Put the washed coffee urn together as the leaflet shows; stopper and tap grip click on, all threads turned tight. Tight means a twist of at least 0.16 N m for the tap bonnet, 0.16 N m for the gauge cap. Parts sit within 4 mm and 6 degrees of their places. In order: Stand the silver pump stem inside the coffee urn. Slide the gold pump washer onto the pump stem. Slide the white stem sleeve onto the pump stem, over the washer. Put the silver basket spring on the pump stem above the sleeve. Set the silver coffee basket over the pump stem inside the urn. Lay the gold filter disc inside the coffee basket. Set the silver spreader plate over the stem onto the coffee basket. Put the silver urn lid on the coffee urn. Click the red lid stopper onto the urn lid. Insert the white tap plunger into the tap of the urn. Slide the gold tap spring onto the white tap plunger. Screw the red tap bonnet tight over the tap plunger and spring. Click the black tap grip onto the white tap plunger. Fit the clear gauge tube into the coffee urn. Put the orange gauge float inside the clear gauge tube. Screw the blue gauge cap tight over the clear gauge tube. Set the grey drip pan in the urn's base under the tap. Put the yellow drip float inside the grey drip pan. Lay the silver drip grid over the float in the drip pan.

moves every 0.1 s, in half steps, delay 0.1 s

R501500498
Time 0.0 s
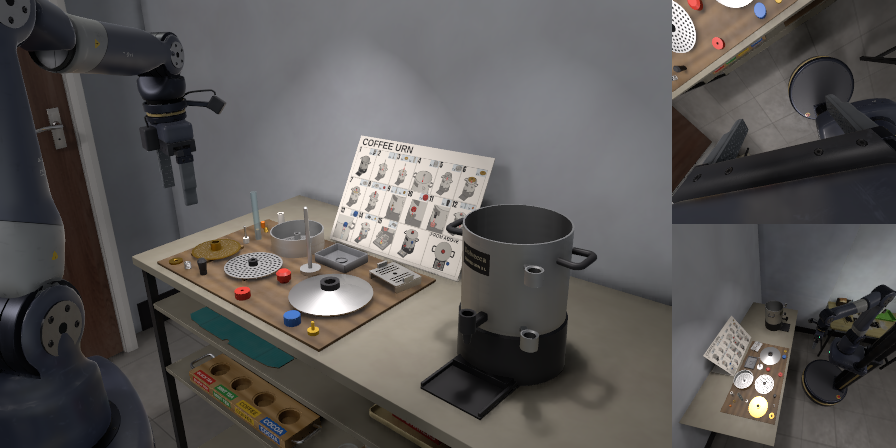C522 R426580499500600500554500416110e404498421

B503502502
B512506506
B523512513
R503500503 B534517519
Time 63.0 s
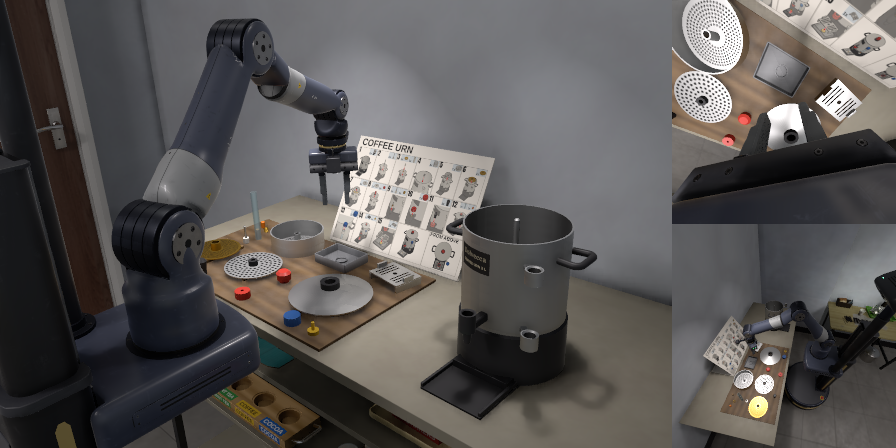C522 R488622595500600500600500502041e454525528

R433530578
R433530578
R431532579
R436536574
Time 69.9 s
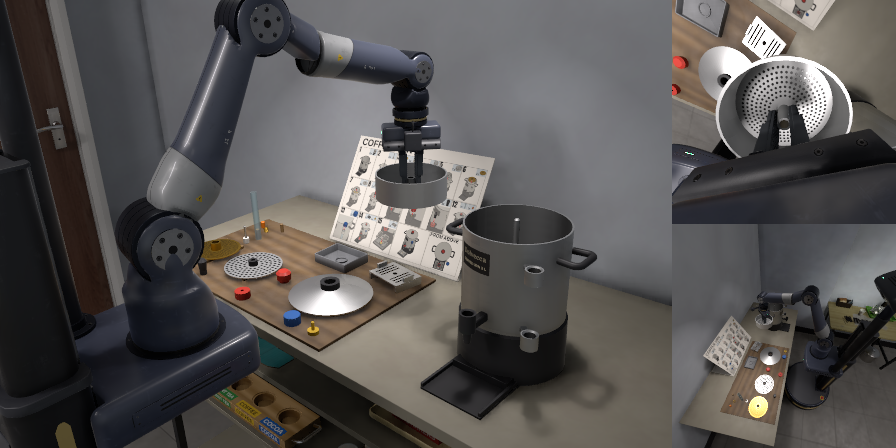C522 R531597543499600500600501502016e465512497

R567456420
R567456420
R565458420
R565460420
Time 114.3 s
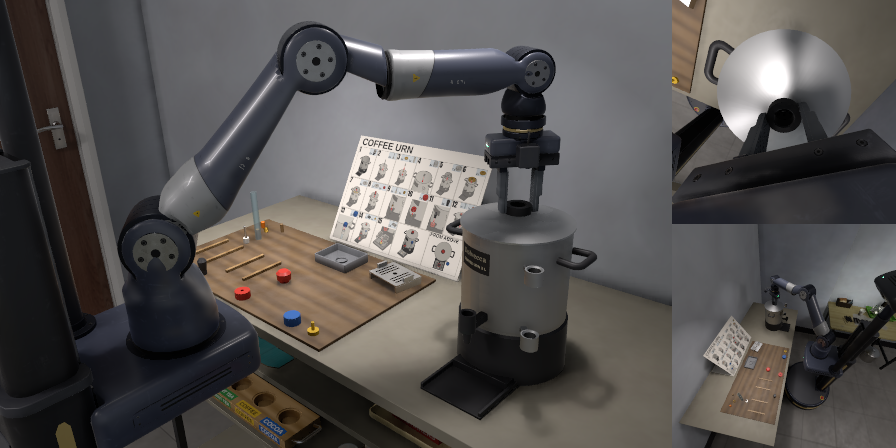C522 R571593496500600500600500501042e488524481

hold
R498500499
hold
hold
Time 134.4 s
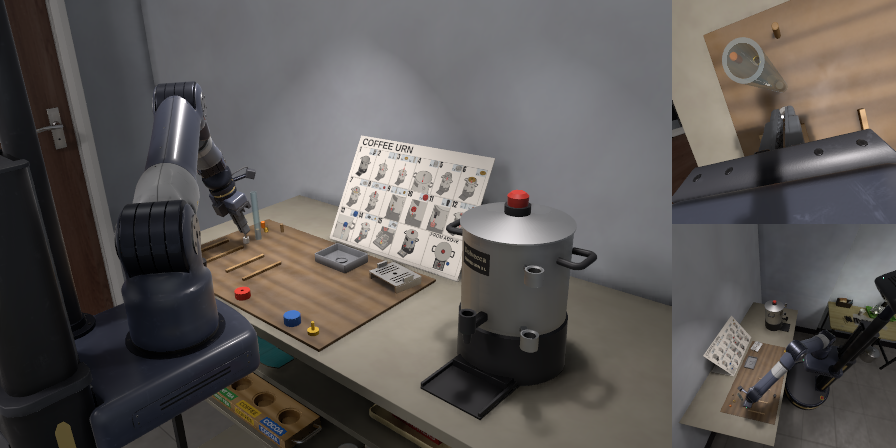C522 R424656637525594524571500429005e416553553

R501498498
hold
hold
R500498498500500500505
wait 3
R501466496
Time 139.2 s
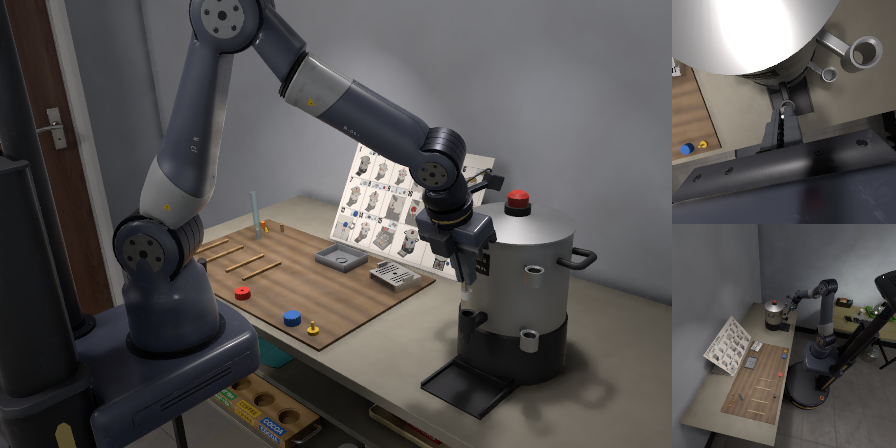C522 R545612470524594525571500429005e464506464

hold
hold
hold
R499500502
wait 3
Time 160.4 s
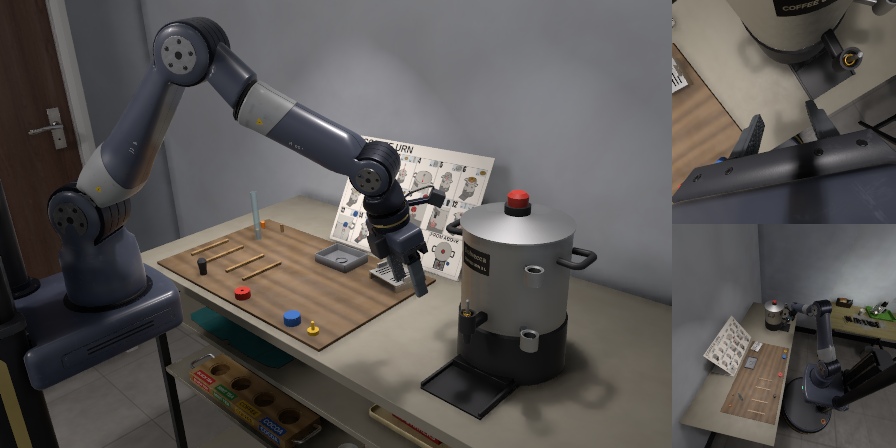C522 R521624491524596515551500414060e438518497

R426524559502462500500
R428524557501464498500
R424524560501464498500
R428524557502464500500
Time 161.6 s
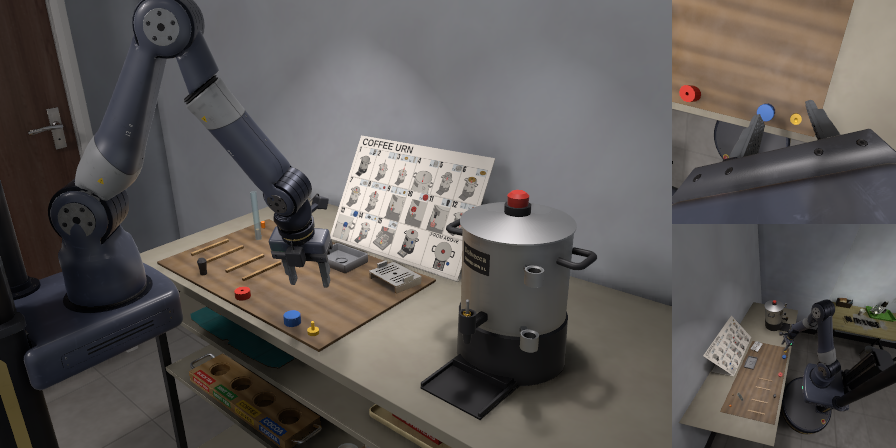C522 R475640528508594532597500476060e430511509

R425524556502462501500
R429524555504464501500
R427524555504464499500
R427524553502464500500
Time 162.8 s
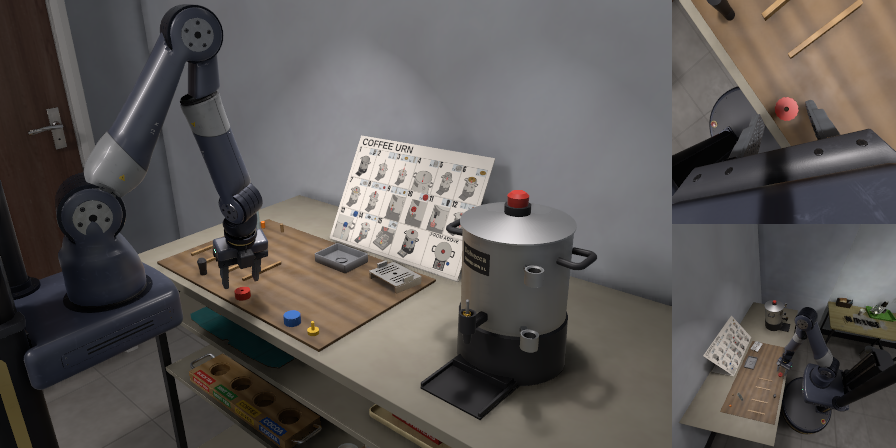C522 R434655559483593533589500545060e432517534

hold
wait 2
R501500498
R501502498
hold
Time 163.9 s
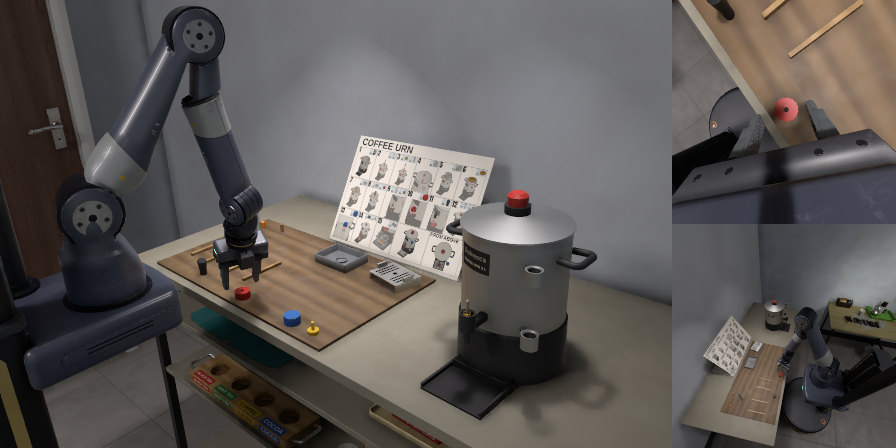C522 R434656559483593533589500546060e434518535

R500528500
R500516498
hold
hold
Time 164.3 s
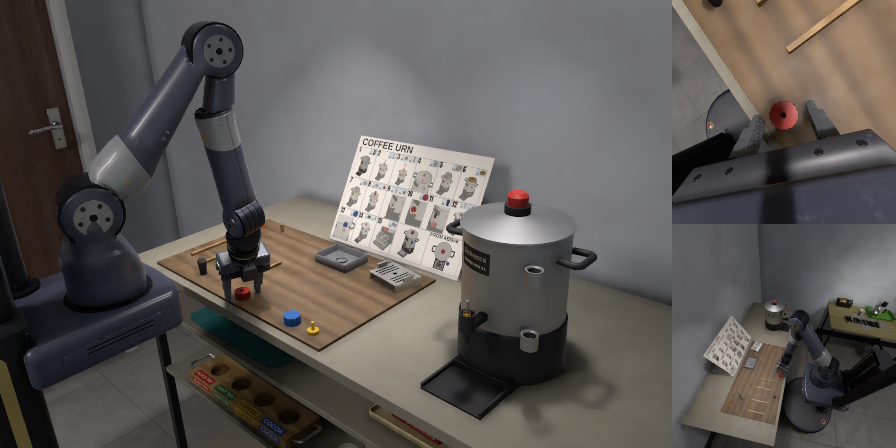C522 R434663560483593533589500546060e439525538

R500498498500500500460
R500498498500500500460
R500500498500500500460
R498500500500500500460
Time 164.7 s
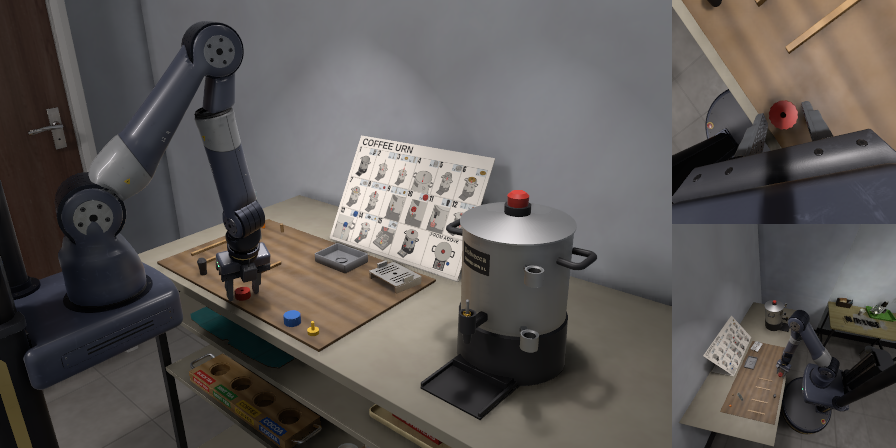C522 R434663560483593533589500546045e439525538

R500500500500500500460
hold
hold
hold
R505472497
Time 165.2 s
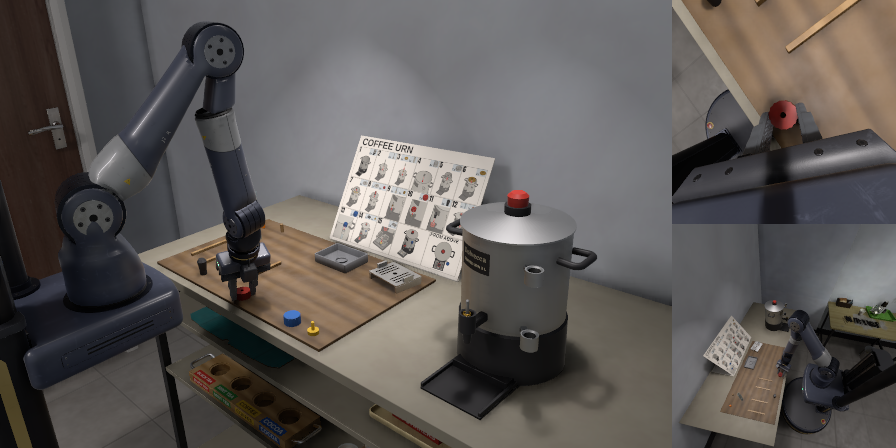C522 R434663560483593533589500546035e439525538

R514446490
R538444470502504500500
R564454451502506501500
R578458442500508502500
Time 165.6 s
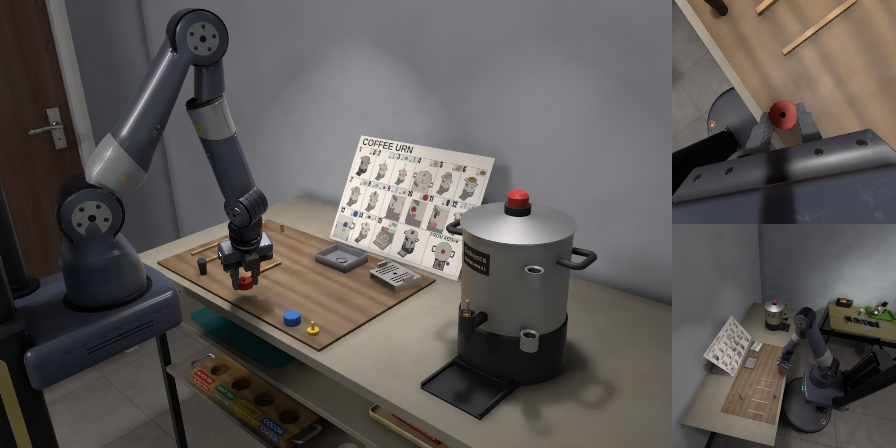C522 R438655558484593534589499545035e434517532

R578458442498508500500
R577460444500508500500
R577462444500508500500
R577460444500508500500
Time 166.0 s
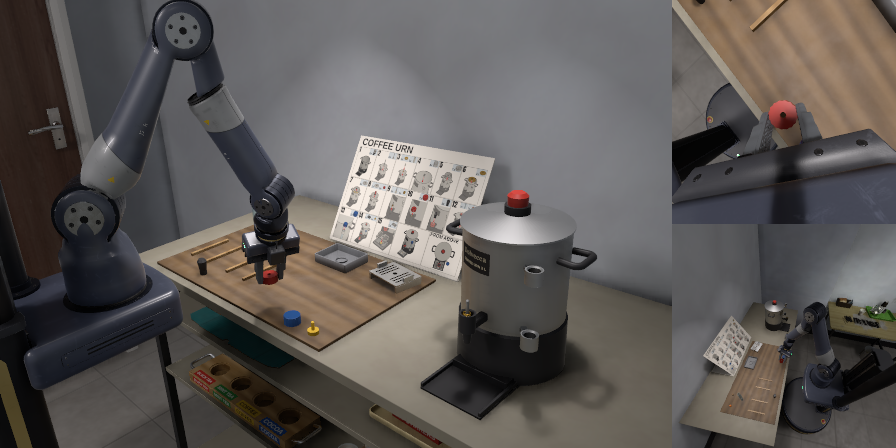C522 R457645543485592535592500539035e432513516

R575458446500506498500
R577460444500506498500
R579460443500508500500
R579460443500508500500
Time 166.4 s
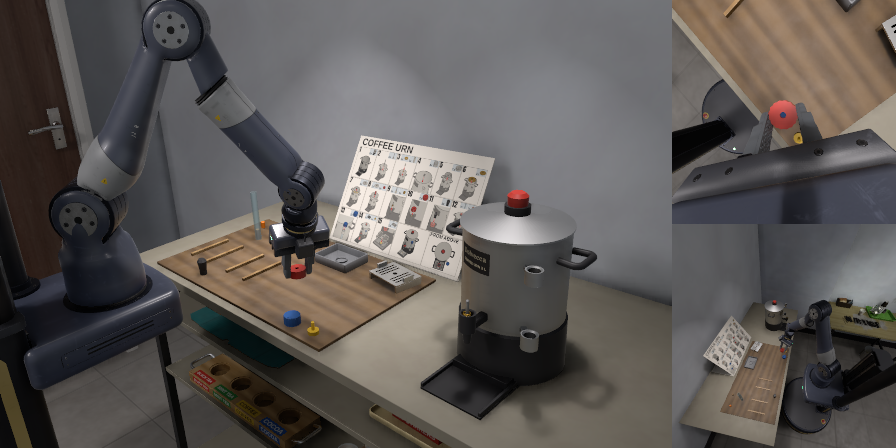C522 R474636531487592536594500534035e433513508

R577460444500508500500
R576458442500508500500
R575460444500508500500
R577460446500508500500
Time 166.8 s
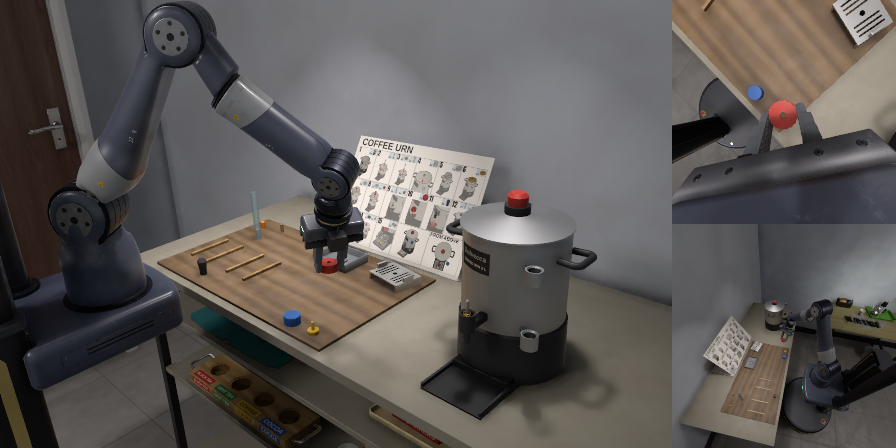C522 R489628519489592537596500529035e435515503

R577460444500506500500
R573460445500506498500
R566464451500508498500
R552472462
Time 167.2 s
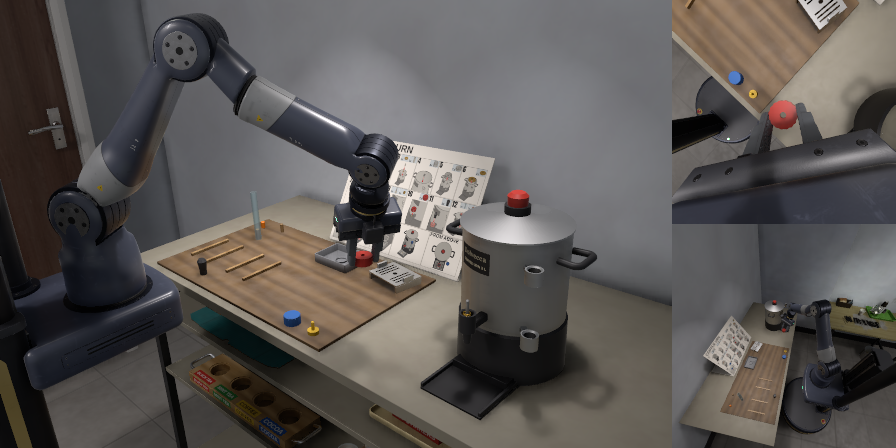C522 R506619507491592537597500524035e441520498

R537482474500504500500
R517490487
R503496495
hold
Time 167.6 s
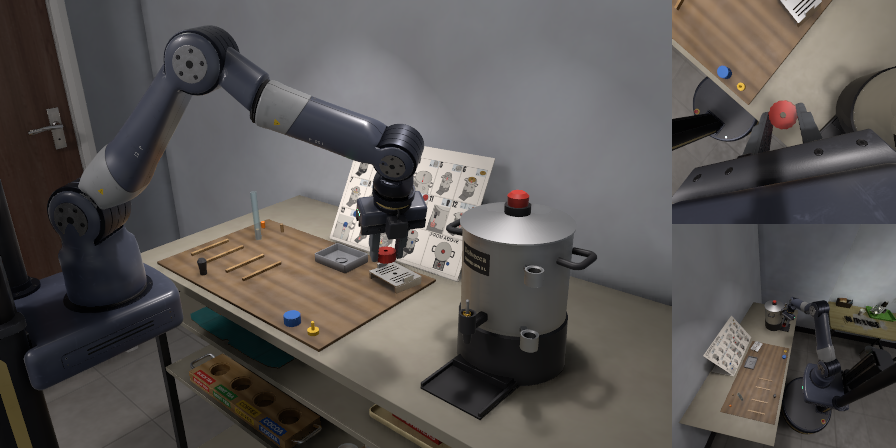C522 R514615501492592537598500521035e445524495

hold
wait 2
R499498502
R497498503
hold
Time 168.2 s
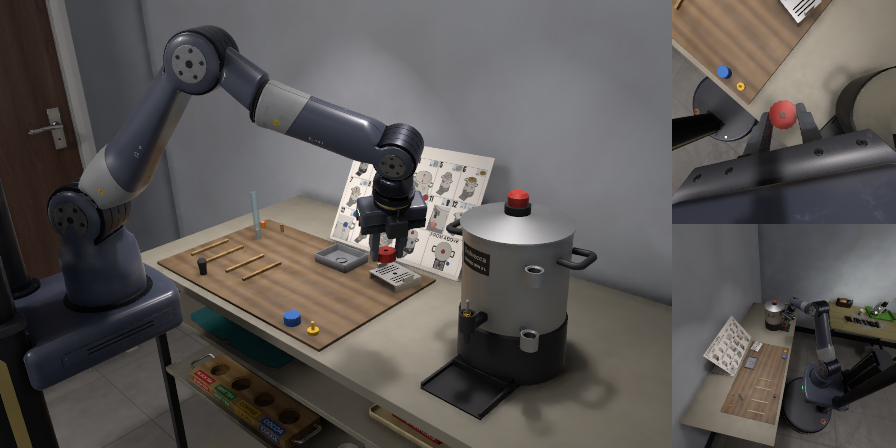C522 R514614501492592537598500521035e444524495

hold
hold
B500496500
B500485500
B500471500
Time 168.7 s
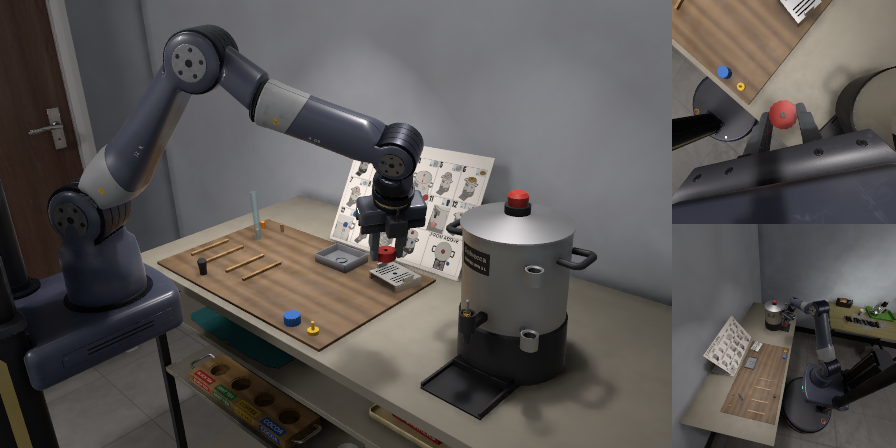C522 R515614501492593537598500521035e445524495

B500457499
B500448499
B500443499
B500444499
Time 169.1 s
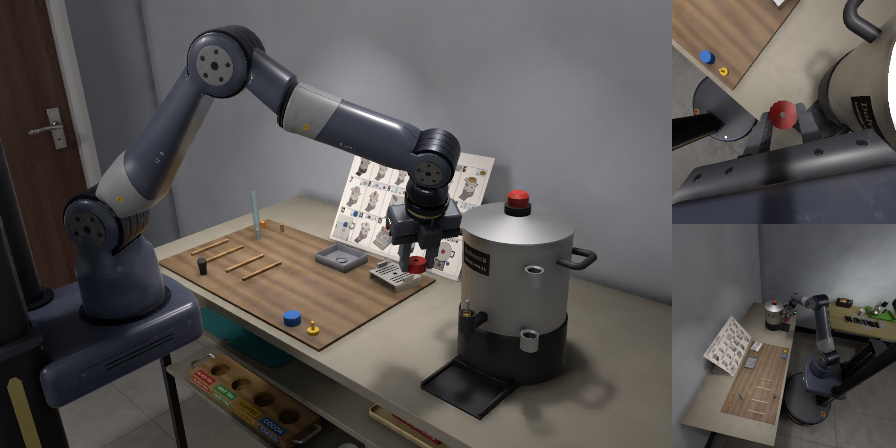C522 R532614484492592537598500521035e462524478

B500449499
B500459500
B500472500
B500486500
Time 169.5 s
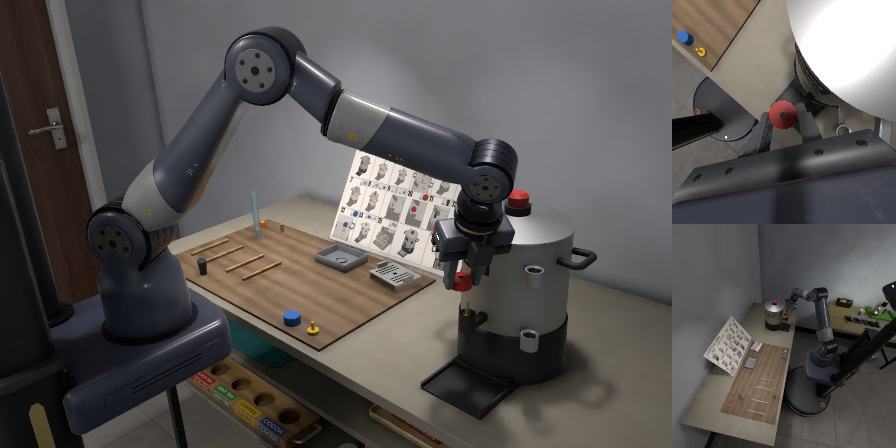C522 R545615471492592537598500521035e475524465

R497498503
hold
hold
hold
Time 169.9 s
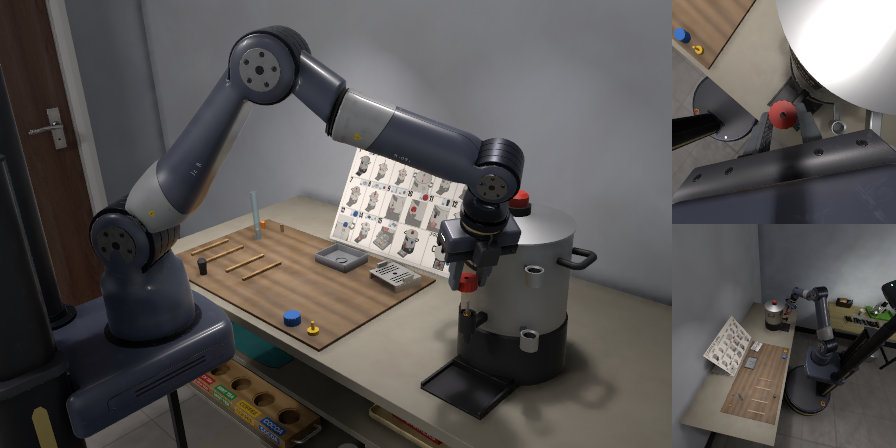C522 R545614471492592537598500521035e475524465

hold
hold
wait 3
R500516500
R502534500
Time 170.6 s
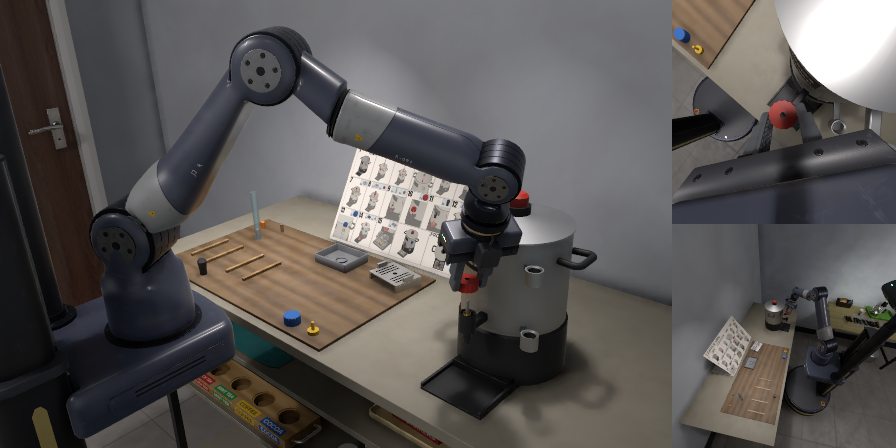C522 R545615471492592537598500520035e476524465

R500534500
R498528499
R498524499
R498524500
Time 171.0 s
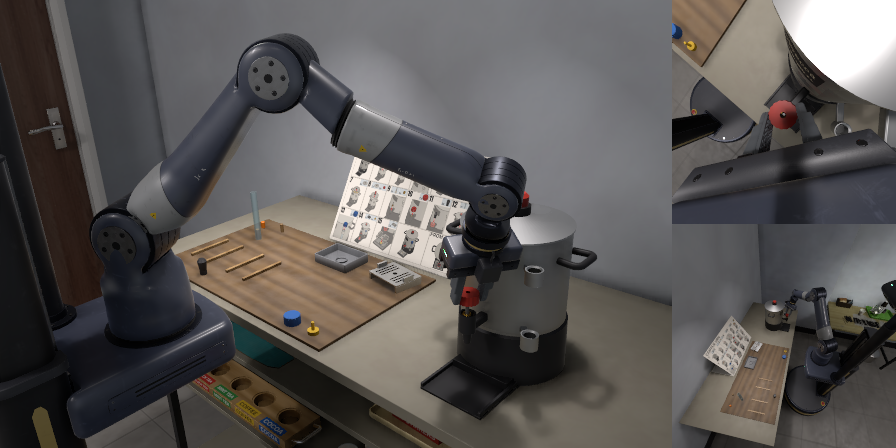C522 R546621470492592537598500521035e478526464

R498522500
R498520500
R500512500
hold
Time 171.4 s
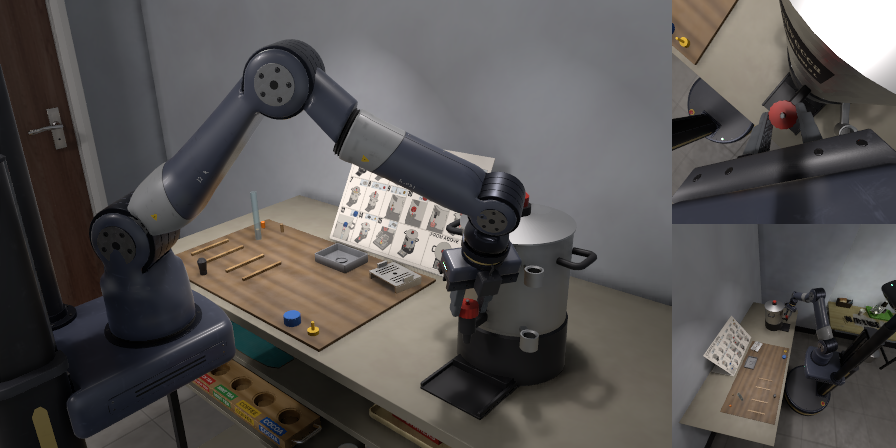C522 R546627470492592537598500521035e480529464

hold
R498502500500526500504
R498502500500552500500
R498502500500566500500
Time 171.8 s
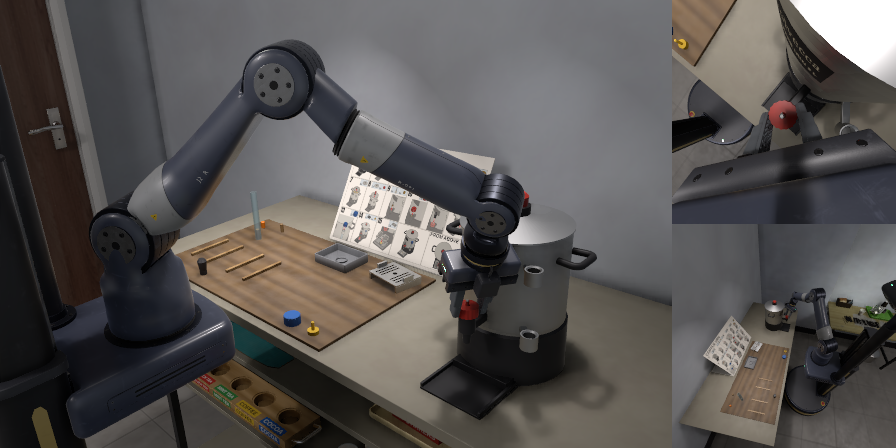C522 R546627470497592538600500508035e477526463

R496502501500568500500
R496500501498572500500
R496500501498570500500
R496500501500566500500
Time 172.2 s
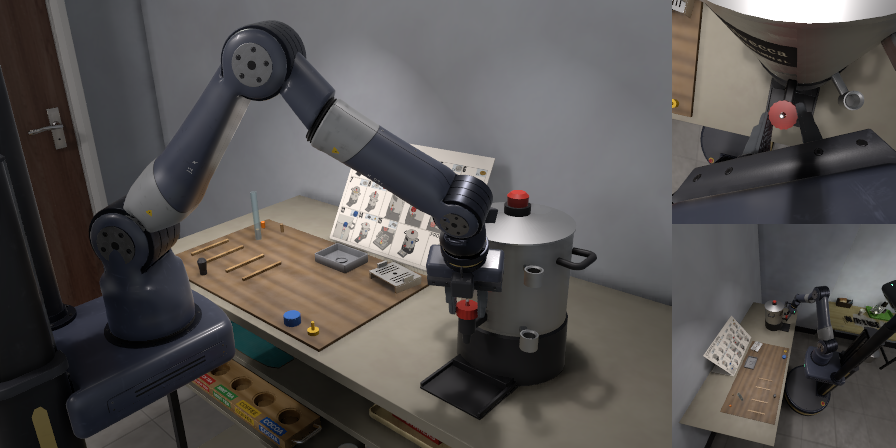C522 R546627470514592535593500463035e472521465

R496500501500558500500
R496500501500534500500
hold
R494500501500502500500
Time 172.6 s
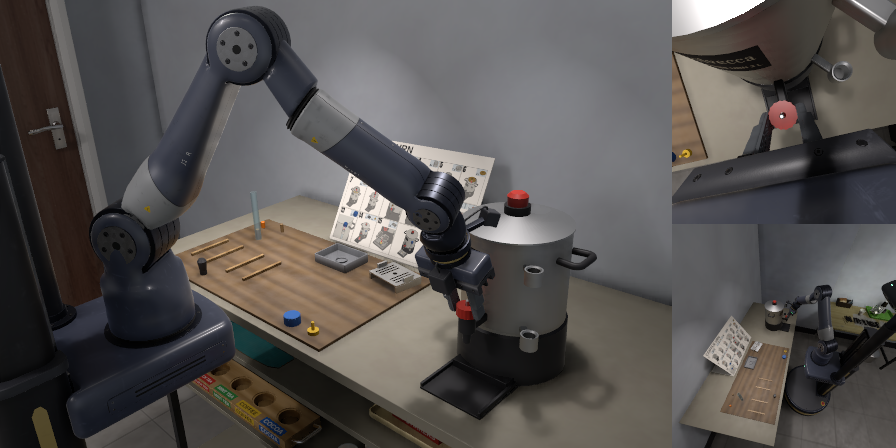C522 R546627470527592527571500430035e468517467

hold
hold
R498500500498524500500
R498500500498550500500
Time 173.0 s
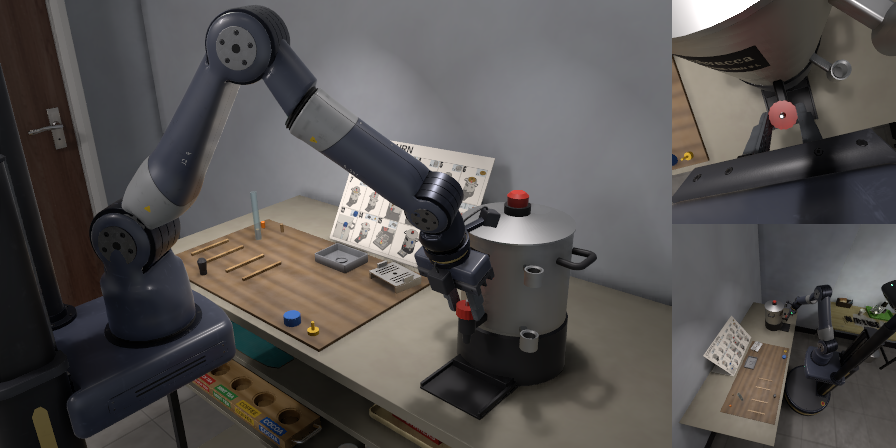C522 R546627470527592527570500429035e468517467

R500500502500564500500
R499500502500568500500
R500500502500568500500
R500500502500568500500
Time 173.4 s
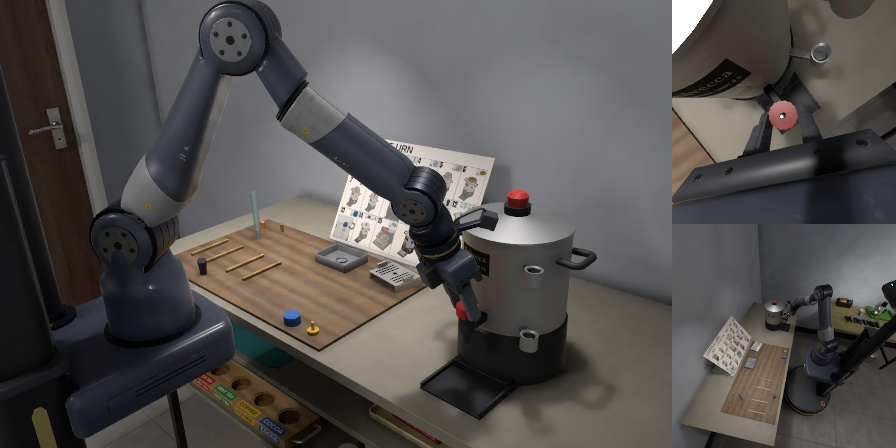C522 R546627470536593513533500406035e465514471

R501500504500566500500
R501500504500560498500
R501500504500538498500
hold
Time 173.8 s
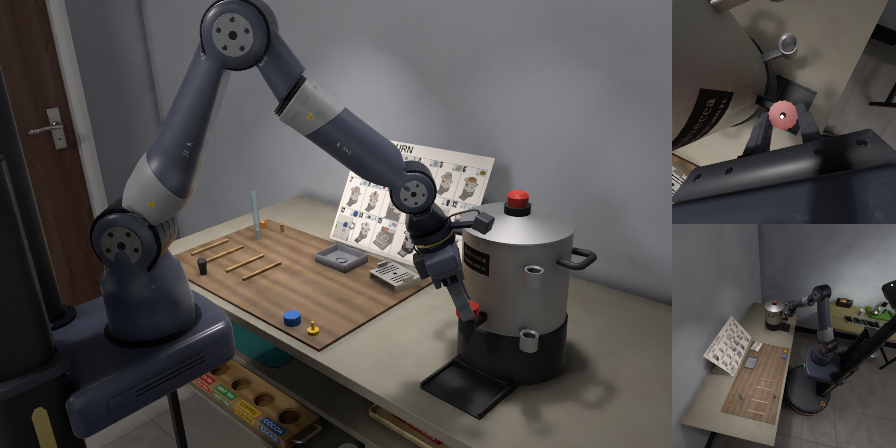C522 R546627470538592494485500401035e464513476

hold
hold
R501500504500500500511
hold
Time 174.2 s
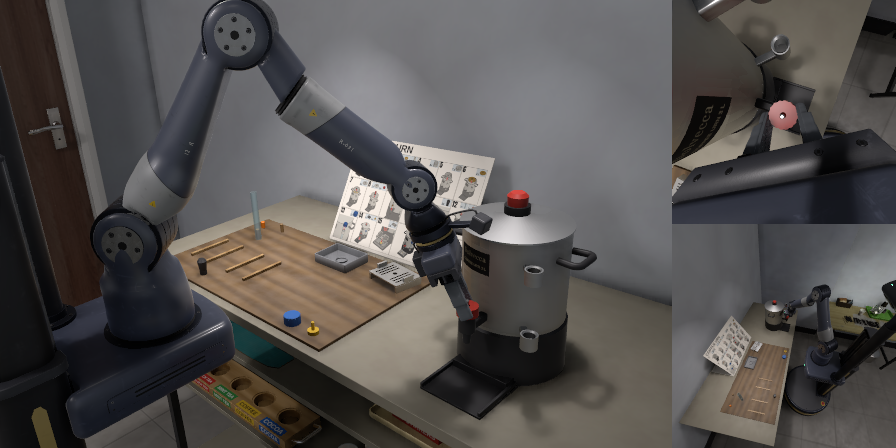C522 R546627470537592492479500402035e464513477

hold
hold
R498498499500488500500
R497498497500462500500
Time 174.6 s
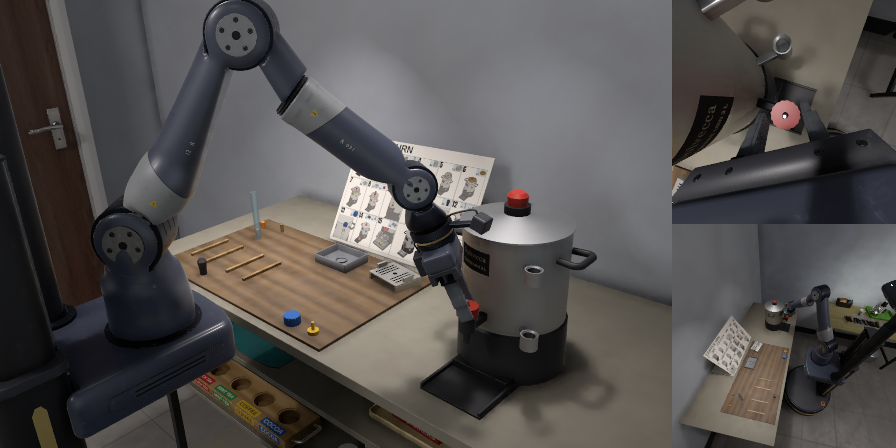C522 R546627471537592492479500402046e464513477

R497498497500442500500
R499498496500434500500
R500498498500428500500
R498498500500422502500
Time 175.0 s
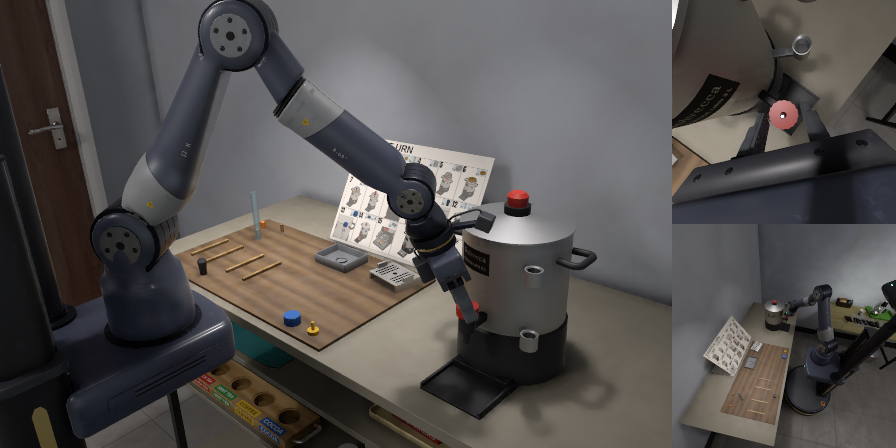C522 R546627470538592506517500401046e464513473

R499500502500416502500
R500500500500416500500
R500500500500416500500
R498498500500416500500
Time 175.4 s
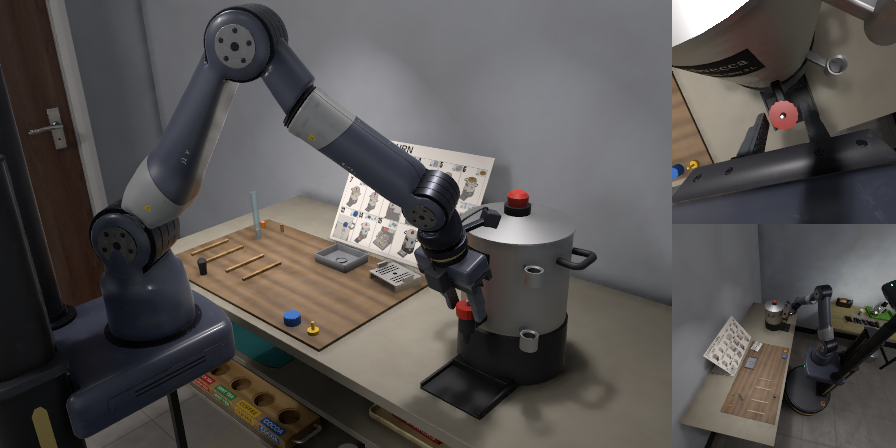C522 R546627471527593526569500428046e468517467

R498500500500418500500
R498500500500422500500
R498500500500428500500
R498500500502432500500
